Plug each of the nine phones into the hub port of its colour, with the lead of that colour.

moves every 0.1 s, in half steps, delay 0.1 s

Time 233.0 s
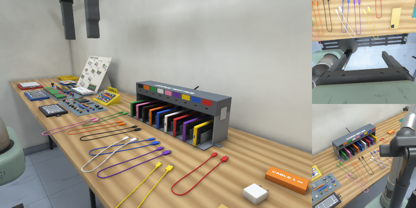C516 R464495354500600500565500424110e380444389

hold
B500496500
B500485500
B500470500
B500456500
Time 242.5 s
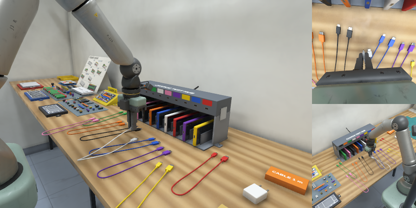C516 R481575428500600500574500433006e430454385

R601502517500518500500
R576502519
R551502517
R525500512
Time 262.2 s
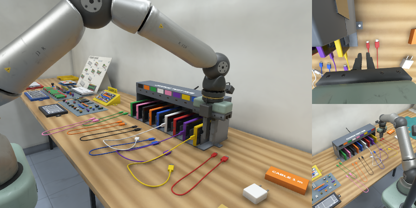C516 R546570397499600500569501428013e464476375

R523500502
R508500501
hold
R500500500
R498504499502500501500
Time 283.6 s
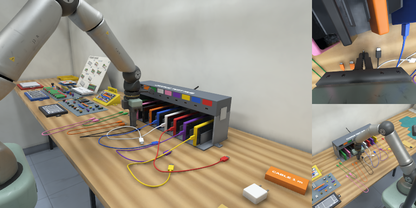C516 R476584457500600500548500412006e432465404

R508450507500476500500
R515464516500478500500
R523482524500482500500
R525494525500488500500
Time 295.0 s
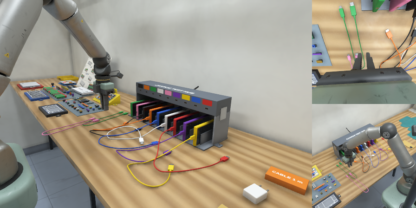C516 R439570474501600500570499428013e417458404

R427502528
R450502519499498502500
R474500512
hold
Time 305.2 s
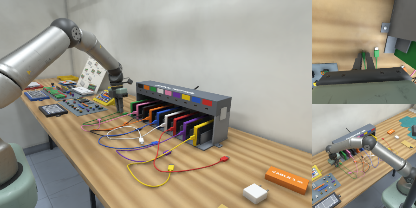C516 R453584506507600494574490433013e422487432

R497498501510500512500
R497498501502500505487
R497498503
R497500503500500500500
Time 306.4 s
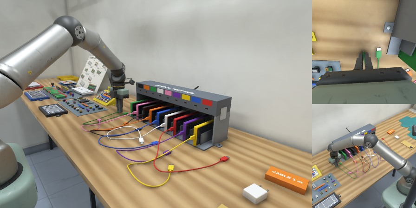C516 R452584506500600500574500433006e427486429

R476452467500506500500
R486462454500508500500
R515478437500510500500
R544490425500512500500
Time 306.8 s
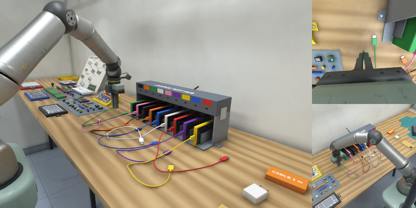C516 R450575496500600500571500429006e424474420

R560498422499512502500
R562498427500510500500
R552500454500506500500
R537502482
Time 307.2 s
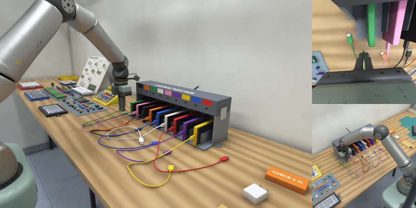C516 R462574482500600501565501424006e428468412

R521502495
hold
hold
hold
R506500507
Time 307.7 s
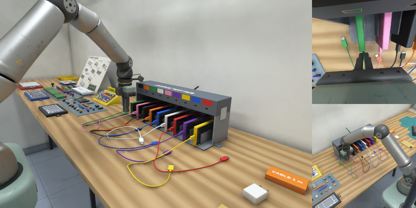C516 R465575481500600500565500424006e429469412

R511500511
R509502510
R508500507
R510500508
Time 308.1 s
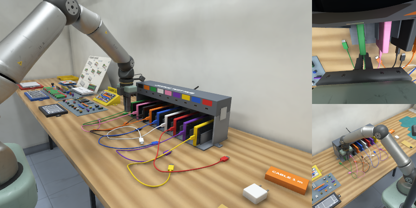C516 R466575483500600500565500424006e430470413

R514500509
R517500513
R520502516
R515500512
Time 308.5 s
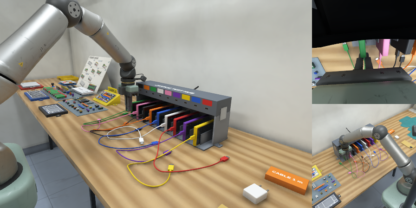C516 R468575484499600499565500424006e431472414

hold
hold
R508500507
R501500503503500497514
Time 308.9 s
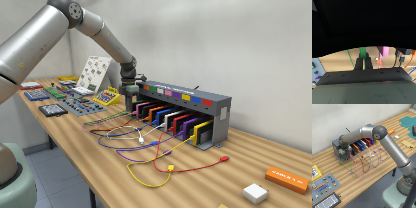C516 R468575484498600499565500424006e432473415

hold
R500500500
R498500499501500498500
hold
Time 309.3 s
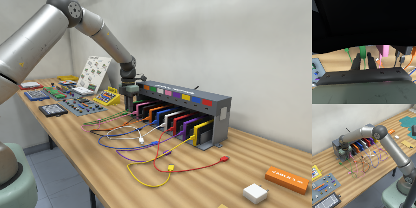C516 R468575484499600500565500424020e431472414

hold
hold
R500482494
R504468484501500498480
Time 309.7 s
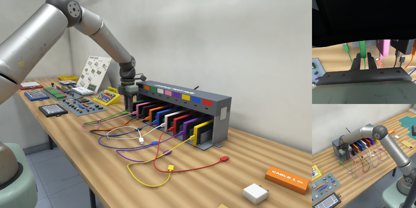C516 R468575484500600500565500424020e431472414

R522472464
R544488446503500497500
R561498431504500495500
R566500423504500495500
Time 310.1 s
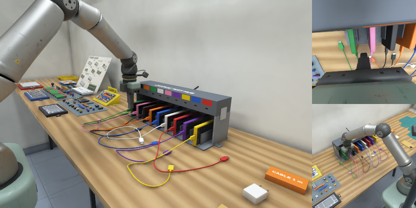C516 R473570477502600501565500424000e431467408

R572500418504500495500
R572500418504500495500
R569500419503500497500
R568500419
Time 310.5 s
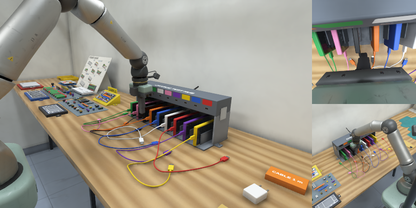C516 R488570460505600505565500424000e435463399

R563500426
R552502436
R531506463
R508508490
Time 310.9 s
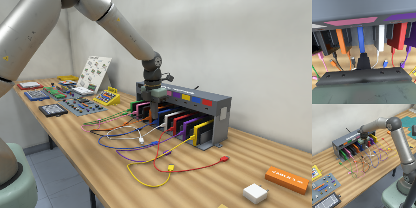C516 R503570442506600505565500424000e441462391

R488506515
R480504524498500499515
R485500518
R493500506
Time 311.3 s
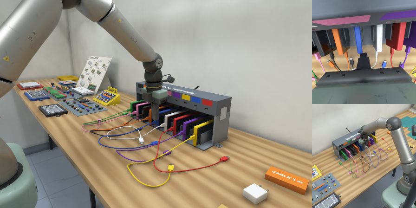C516 R501571445506600505565500424000e440462392

hold
R499502502
R503516503
R505530504500500500485
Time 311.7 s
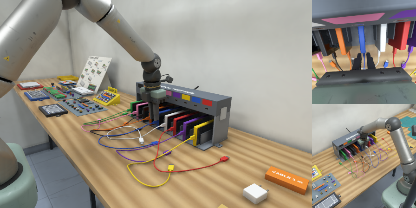C516 R500571445506600505565500424015e440462393

R503522503
R500506500
R500504500
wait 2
R503502503495500507500
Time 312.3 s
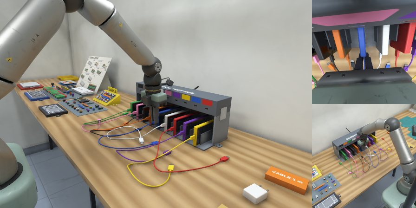C516 R501575446506600505565500424006e442464394

R507502505491500514500
R510502508
R511504511
R511504511501500498500
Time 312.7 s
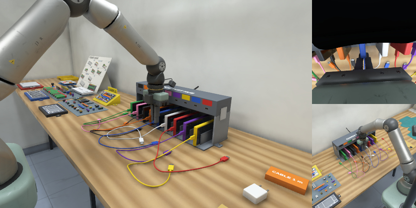C516 R501574446499600500565500424006e444467396

hold
hold
R506502507
R503500503504500495510
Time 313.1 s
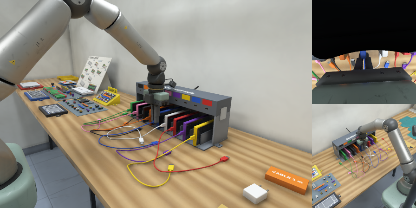C516 R501574446498600498565500424006e445468397

R501500503
hold
hold
hold
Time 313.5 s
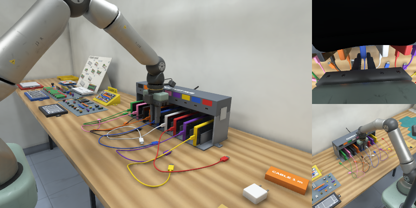C516 R501574446500600500565500424016e444467396

R499482497
R498470493500500500484
R503478482
R511496472
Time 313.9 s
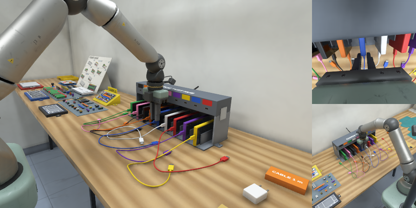C516 R501571446500600500565500424016e443465395

R513498471
R509494478
R502496488
hold
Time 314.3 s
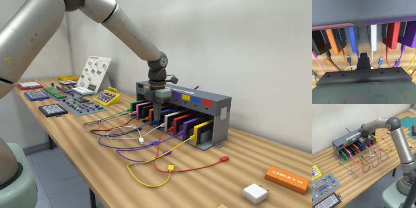C516 R503570440500600500565500424000e443464392

hold
hold
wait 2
R494500489500508500523
R486500480500518500500
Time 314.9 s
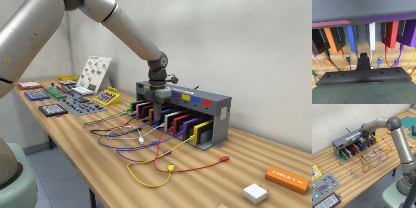C516 R503570439500600500565500424000e443463391

R486500480500526500500
R491500486500532500500
R492502488500536500500
R492500488500538500500
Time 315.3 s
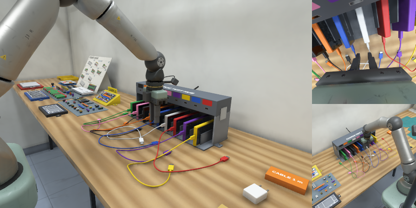C516 R500570435500600500547500412023e440461390

R492500488500536500500
R492500488500536500500
R491500490500538500500
R492500488500536500500
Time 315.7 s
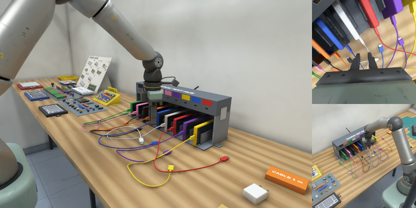C516 R498570433500600500520500402023e437460390

R492500488500536500500
R492500488500536500500
R492500488500536500500
R492500488500536500500
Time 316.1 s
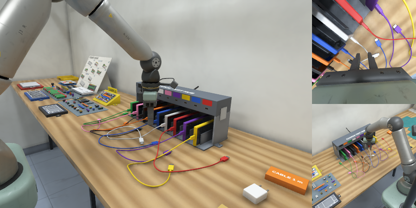C516 R496570430500600500492500400023e434458391

R492502488499538502500
R492502488499538502500
R492500488500536500500
R492498488501536498500
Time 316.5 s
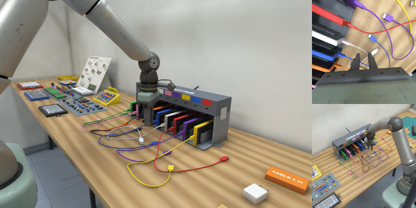C516 R495570428500600500464500407023e432458391

R492500488500536500500
R494500489500536500500
R494500489500536500500
R490500488500536500500
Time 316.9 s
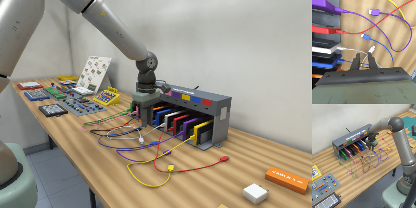C516 R493570425500600500440500420023e430456391

R492502488500536500500
R492500488500536500500
R492500488500536500500
R492500488500536500500
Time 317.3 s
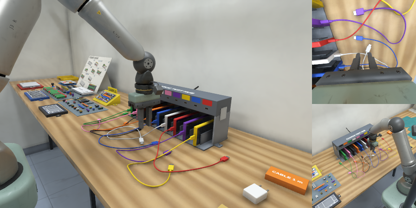C516 R491570422500600500420500440023e427455391

R492500488500536500500
R492500488500536500500
R492500488500536500500
R493502491499534502500
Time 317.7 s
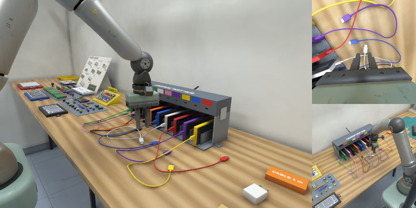C516 R489570420500600500407500464023e425454391

R496500494500522500500
R499500497
hold
hold
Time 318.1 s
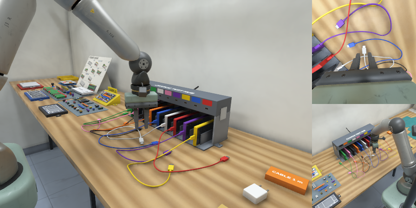C516 R488570419500600500403500477023e424454391

R498520506
R498540510
R499552508
R499552504
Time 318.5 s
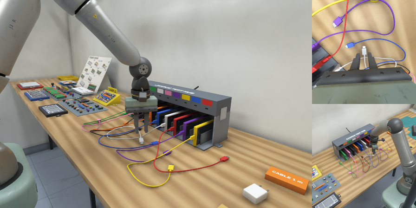C516 R488576420500600500403500477023e426456393

R499542502
R500528500
R500514500500502500500
hold
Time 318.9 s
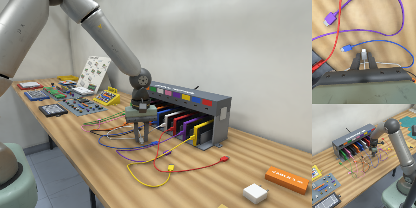C516 R488584420500600500403500477023e430459397

hold
R498498499500498500477
hold
R500500500
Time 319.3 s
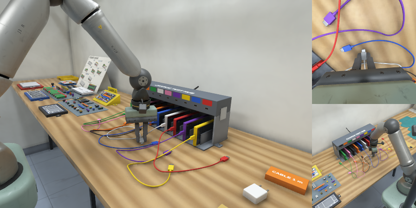C516 R488584420500600500403500477015e430460397

hold
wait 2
R500474500
R500450500500496500500
R500448500499482497500
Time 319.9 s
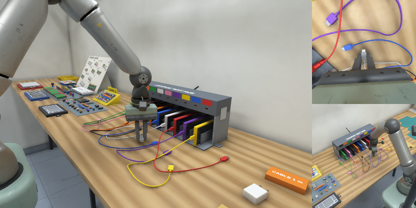C516 R488580420500600500403500476015e429459397

R502464501497470497500
R502470501498464495500
R502470501500464496500
R503470503500464496500
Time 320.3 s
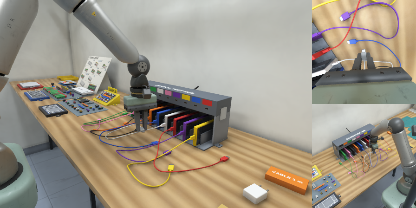C516 R488572420503600499411503455015e425455392

R503470508498464495500
R503470510498464495500
R504472512498464495500
R506474513497464497500
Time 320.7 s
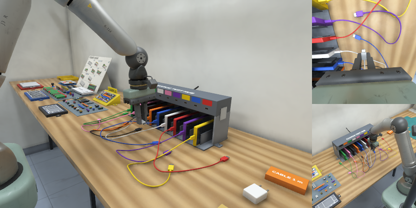C516 R489564422508600500429505430015e421452387

R507474515499464497500
R506476517500464496500
R505476519500464496500
R507478522498464495500
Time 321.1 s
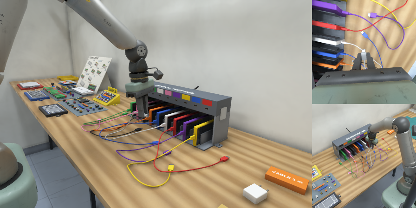C516 R490560426510599501448506415015e421451385

R507480522498464495500
R506480524500464496500
R509480523500464496500
R508484524498464495500
